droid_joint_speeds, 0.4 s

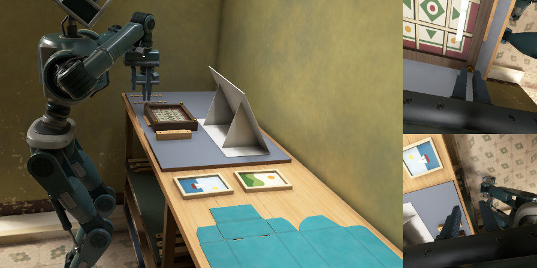R joints 140 75 -100 121 -56 115 -45, 290 -319 1187, -1 1 -100, -99 -14 0, 35. L joints 103 71 -109 134 -91 82 -17, 326 260 958, 0 0 -100, -98 -18 0, 12. Torso joints 408. Base. Camera 277 -1673 1590, 16 91 -38, 99 -13 8

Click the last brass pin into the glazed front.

[0.00, 0.00, 0.00, 0.00, 0.00, 0.00, 0.00, 0.69, 0.40, -0.01, 0.21, -0.05, 0.51, 0.35, -0.04, 0.41, 0.001, 0.000, 0.000, 0.000]
